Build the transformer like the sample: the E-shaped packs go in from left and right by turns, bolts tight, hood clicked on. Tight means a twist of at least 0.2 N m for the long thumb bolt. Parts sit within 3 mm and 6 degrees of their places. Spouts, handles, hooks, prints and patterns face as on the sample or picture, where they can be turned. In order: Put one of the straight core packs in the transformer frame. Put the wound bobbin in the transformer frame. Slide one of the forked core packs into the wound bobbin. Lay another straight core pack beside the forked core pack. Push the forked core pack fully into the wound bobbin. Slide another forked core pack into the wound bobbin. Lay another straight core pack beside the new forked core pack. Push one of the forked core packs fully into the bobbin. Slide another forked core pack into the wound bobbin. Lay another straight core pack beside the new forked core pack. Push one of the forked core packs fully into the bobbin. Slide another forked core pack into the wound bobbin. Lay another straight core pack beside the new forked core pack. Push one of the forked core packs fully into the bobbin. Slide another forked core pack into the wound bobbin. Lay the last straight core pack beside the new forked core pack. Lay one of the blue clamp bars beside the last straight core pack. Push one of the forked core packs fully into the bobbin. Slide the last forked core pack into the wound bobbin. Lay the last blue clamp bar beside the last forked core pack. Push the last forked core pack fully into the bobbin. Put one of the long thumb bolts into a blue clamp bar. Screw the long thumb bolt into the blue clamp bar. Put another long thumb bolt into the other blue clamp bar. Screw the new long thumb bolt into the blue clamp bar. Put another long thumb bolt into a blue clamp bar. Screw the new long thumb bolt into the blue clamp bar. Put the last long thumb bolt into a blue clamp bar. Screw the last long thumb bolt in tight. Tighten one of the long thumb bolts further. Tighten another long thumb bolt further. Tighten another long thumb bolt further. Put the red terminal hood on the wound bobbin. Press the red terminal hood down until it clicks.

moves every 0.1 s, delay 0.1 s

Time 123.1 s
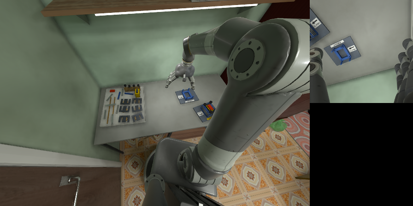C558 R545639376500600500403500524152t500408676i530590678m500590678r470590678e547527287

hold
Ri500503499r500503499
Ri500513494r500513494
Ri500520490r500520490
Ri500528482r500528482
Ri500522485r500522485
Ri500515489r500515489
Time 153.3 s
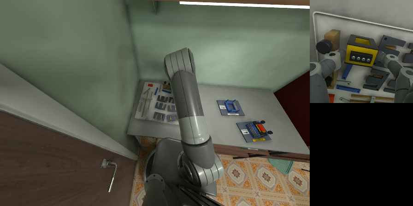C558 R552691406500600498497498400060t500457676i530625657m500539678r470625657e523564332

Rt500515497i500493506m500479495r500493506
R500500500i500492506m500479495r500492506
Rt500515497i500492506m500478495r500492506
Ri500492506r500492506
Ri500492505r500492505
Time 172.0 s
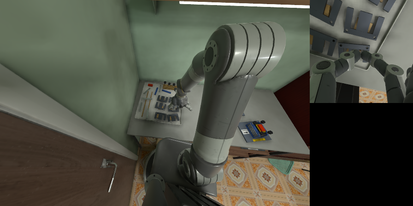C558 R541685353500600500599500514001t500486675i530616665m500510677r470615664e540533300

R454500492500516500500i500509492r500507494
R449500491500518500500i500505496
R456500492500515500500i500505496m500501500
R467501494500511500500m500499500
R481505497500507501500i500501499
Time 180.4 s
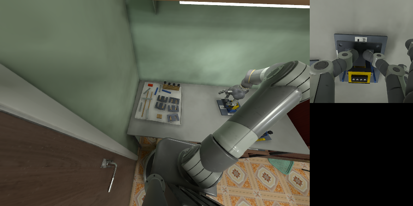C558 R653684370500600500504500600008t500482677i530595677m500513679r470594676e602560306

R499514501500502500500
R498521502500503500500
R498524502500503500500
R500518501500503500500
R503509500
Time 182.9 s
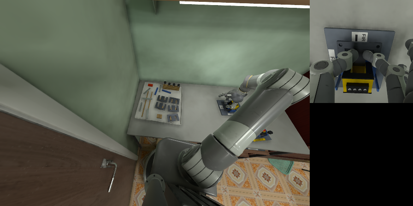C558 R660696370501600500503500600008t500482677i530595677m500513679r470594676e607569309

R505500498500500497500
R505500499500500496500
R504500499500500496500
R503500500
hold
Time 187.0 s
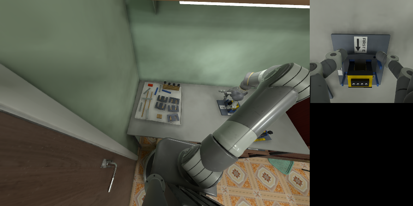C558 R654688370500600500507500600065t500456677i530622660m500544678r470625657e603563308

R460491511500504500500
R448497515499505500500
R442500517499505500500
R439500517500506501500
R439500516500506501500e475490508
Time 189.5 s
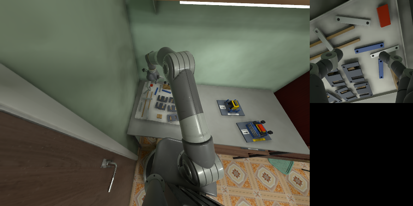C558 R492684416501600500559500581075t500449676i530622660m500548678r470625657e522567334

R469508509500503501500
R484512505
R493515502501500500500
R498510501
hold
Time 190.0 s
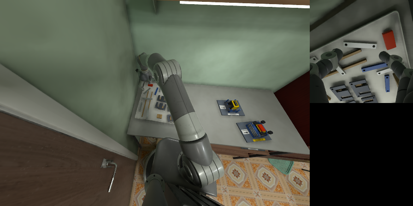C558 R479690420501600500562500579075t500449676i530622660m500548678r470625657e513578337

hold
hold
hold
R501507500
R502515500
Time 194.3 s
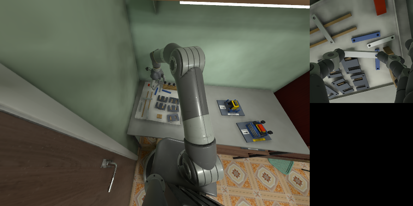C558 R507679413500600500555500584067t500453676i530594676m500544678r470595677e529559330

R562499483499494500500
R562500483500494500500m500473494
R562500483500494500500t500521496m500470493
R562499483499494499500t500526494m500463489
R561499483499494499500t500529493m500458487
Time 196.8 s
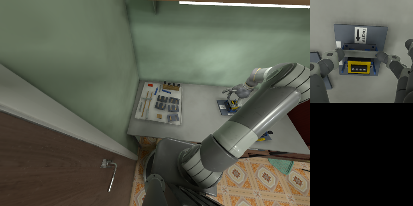C558 R660683370500600500503500600068t500453676i530594676m500543678r470595677e604562307

hold
hold
hold
R500500500
R500503500
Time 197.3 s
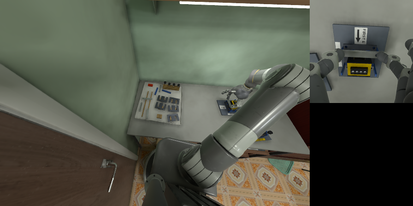C558 R660684370500600500503500600068t500453676i530594676m500543678r470595677e604563307

R499509500500501500500
R499516500500502500500
R499521500500503500500
R500520500
R501514500501501500500
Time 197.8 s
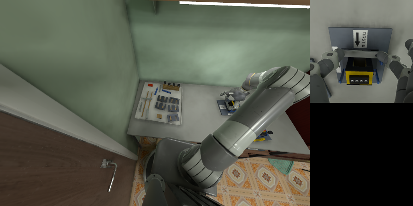C558 R659692370500600499507501600068t500453676i530594676m500543678r470595677e606566309

R503506500
R504501499
R503500500
R502500502
R500500503
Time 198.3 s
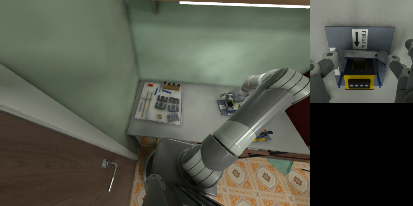C558 R661695370500600500507500600068t500453676i530594676m500543678r470595677e607569309

R500500502
R500500502
R500500502500499500500
R501500501500497500500
R501500501500497500500
R500500501500498500500
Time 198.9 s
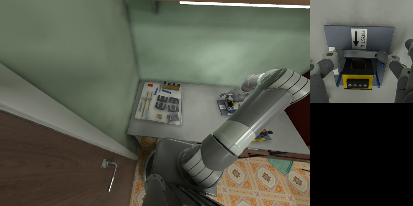C558 R661695371500600500505500600067t500452676i530594676m500543678r470595677e608569310

R500500500t500529493m500460487
R500500499501499500500
hold
R501500500
hold
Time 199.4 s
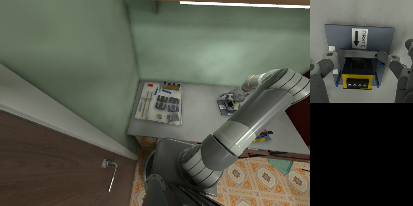C558 R661695370500600500503500600067t500452676i530594676m500543678r470595677e608569309

hold
Rt500484499i500514493m500513500r500516491
Rt500474498i500520488m500519500r500520488
Rt500466496i500520488m500521500r500520488
Rt500466494i500519487m500510500r500519486
R500500499t500485497m500496500r500514489
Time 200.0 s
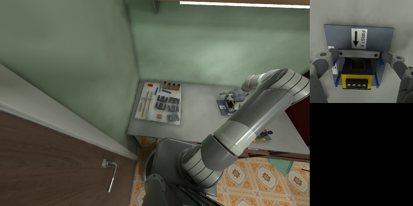C558 R661695371500600500503500600101t500434676i530611667m500558678r470612667e608569309

Rt500511502i500509492m500492500
Rt500523504
Rt500522503i500503497
Rt500514501i500505495
Rt500512500
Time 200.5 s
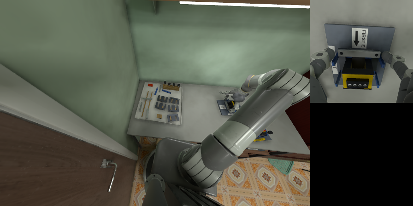C558 R661695370500600500503500600095t500436676i530622660m500553678r470626656e608569309

Rt500518498m500499500
Rt500521497
Rt500498500i500502498m500496500r500499501
R498497500t500500501m500495500
R495495500m500495500
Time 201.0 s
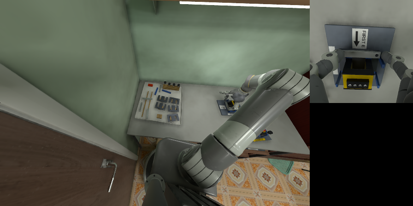C558 R661695370500600500503500600076t500453674i530623659m500552678r470626656e608569309

R489499498501501500500m500499500
R485505497502502500500t500508500i500501499m500490499r500498502
R490512498t500501500i500503497m500498500r500499500
R499517499t500507500i500502498m500490499r500498501
R504514499t500498500i500505496m500502500r500501498
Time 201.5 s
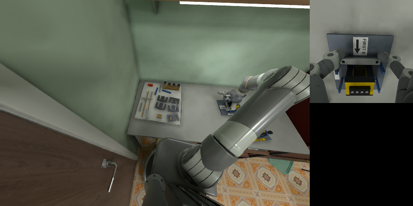C558 R656696370501600502505498600067t500454676i530621661m500544678r470624658e606566309

R506505499r500505496
R506499500r500505496
R505499500i500501499m500503500r500505496
R505500500r500503497
R505500500t500499500m500502500
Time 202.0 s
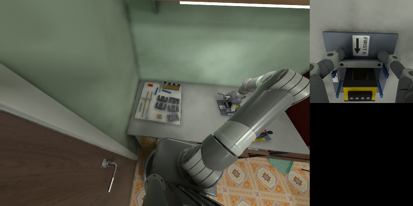C558 R659700369500600502505498600069t500452676i530625657m500545678r470623658e608569309

Rr500502498
hold
hold
R501500500
R502500500
Rm500500501r500503497
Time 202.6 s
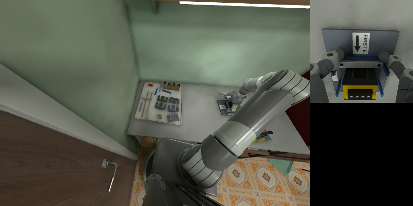C558 R660700369500600502505498600071t500452676i530625657m500546678r470623659e609570309

hold
hold
R496494499t500508501m500492500r500502498
R493486500t500512500m500488499
R493476501t500512500m500488499
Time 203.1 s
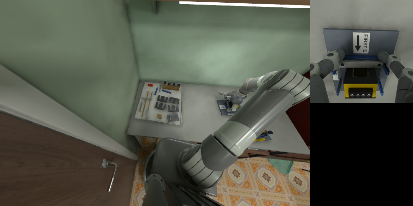C558 R659698369500600502505498600065t500455676i530625657m500543679r470622659e608569309

R492472500500499501500t500512500m500487500
R485478500500496501500t500512500m500488500
R474488500499493500500t500512500m500488500
R458495500499489500500t500505500m500497500
R446498501499486500500t500514496i500497503m500479493r500501499
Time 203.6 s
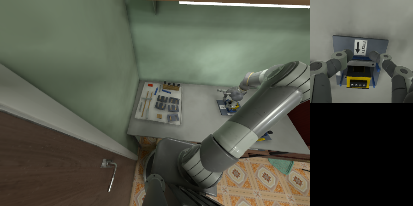C558 R649688370500600502497498600029t500472676i530625657m500525678r470622660e602560306

R440500500499485500500t500503500i500500499m500497500r500503497
R438500500500484500500t500504499i500500499m500496499
R438500500500484500500t500514495i500498502m500482493r500501499
R439500500499484501500t500501501i500503497m500502502r500504496
R439500501499484501500t500505499i500503497m500493498r500503498
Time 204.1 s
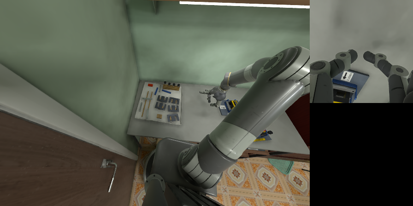C558 R616688370500600502467498594003t500483673i530620661m500509673r470620661e589549305

R438500501499484500500t500494503i500505496m500512505r500505496
R438500500499484500500r500505496
R438500500500484501500
R439500501500484501500i500504496r500501499
R439500501499485500500
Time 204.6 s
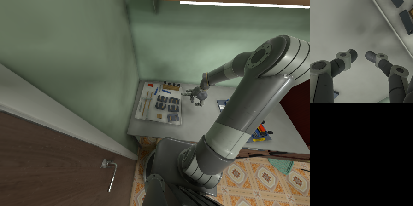C558 R581688370500600501439499579016t500479675i530623659m500518678r470624657e576543306

R439499501500485500500
R438499500500484500500i500504496
R439500500500484500500
R438501500499484501500
R438500500499484501500
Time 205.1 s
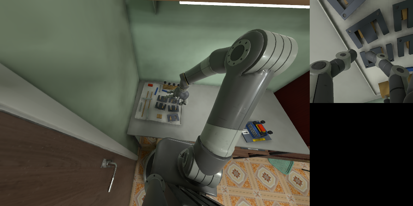C558 R546688371500600501418500557017t500479676i530622660m500519678r470625657e562541310

R440500501500484500500
R444500500500485500500
R449500500500487500500
R464500501500491501500
R479500500500495501500e496504504
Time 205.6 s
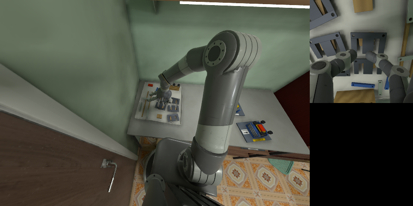C558 R515688371501600500405501532017t500479676i530622659m500519678r470625657e549543315

R491499500e500502502
Re501500500
hold
R501500500500499500500
hold
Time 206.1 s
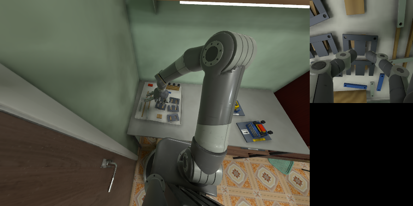C558 R512687371500600500404500529017t500479676i530622659m500519678r470625657e548544317

R500500500
R500501500
R500506500
R500513501
R500521501
R500525501
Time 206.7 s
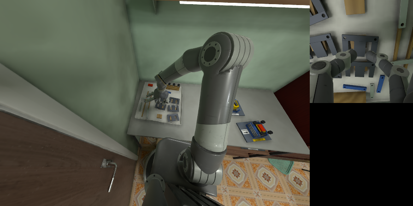C558 R512690371500600500404500529017t500479676i530622659m500519678r470625657e547545319

R499521500
R499514500
R500506498
R500502498
hold
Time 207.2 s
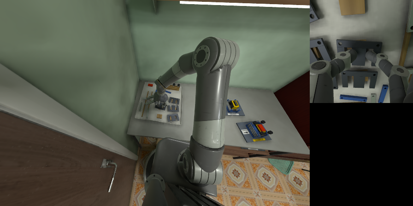C558 R511700371500600500404500529017t500479676i530622659m500519678r470625657e545551324

R500500499
hold
hold
Rt500503500i500503497m500496500
Rt500504500m500495500
Rt500504500m500495500
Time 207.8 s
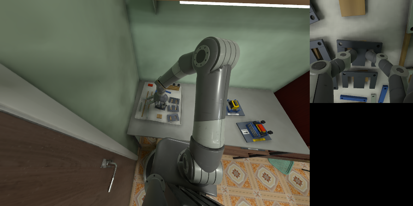C558 R511700370500600500404500529015t500480676i530622660m500518678r470625657e545550324

Rt500504500m500495500
Rt500504500m500495500
Rt500499500m500495500
Rt500503499i500503497m500495498r500499501
Rt500507497i500500499m500490495r500496504
Rt500512495i500496503m500485492r500493506
Ri500494505m500484492r500491507
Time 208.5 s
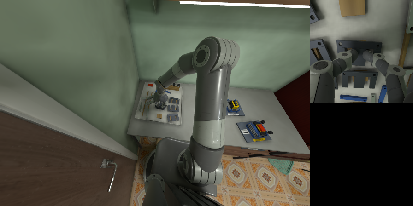C558 R511700371500600500404500529009t500481676i530620661m500513679r470624658e545550324

Ri500494504r500490508
Ri500496503r500493505
Ri500496502r500497502
Ri500494504r500498501
Ri500496503r500497502
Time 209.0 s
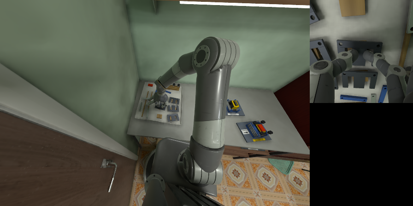C558 R511700371500600500404500529009t500482676i530610669m500514678r470610669e545550324

Ri500494503r500496503
Ri500497501r500495503
R500498500i500499500r500498501
R500495500i500496502r500501499
Ri500494503r500499500
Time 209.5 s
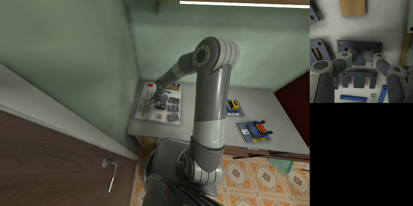C558 R511700370500600500404500529009t500482676i530604672m500513678r470604673e545550324

hold
Ri500496502r500496502
Ri500496501r500495502
R500498500
R500496500i500498501r500495502
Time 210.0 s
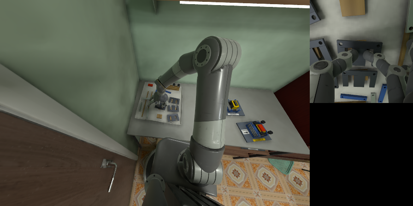C558 R511699370500600500404500529009t500482676i530596676m500513678r470600674e545550323

R500492500r500495502
R501485500500501500500
R502479499
R504474499500503500500
R507472500500505500500
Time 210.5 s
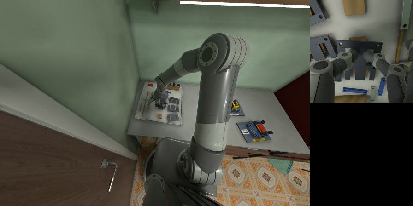C558 R512691370500600500405500530009t500482676i530595676m500513678r470595676e547546319

R510474500500507500500
R514479499500510500500
R520484500500514500500
R524489500500517500500
R530494500500521500500
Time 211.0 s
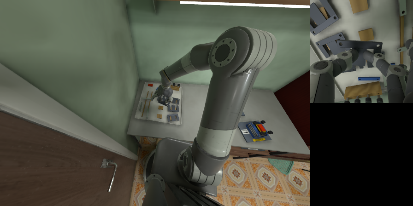C558 R520679370500600501413500549009t500482676i530595676m500513678r470595676e550539310

R535497499499524500500
R541499499499528500500
R545500499500531500500
R551500499500535499500
R556499499500539499500
